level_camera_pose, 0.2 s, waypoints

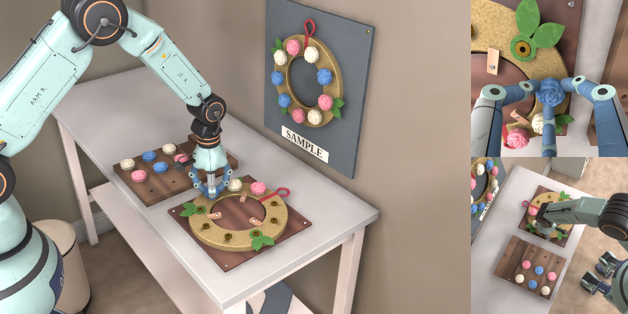R -79 767 1012, 0 100 0, -9 0 100, 33, tips 0 -23 145, 22 12 145, -22 12 145. Base. Camera 790, -1 55 84, 100 2 0
R480692503500600500491500600033t500500500i500500500m500500500 B500500500

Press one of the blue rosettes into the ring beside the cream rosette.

R480691503500600500491500600018t500530483i464480474m536481474
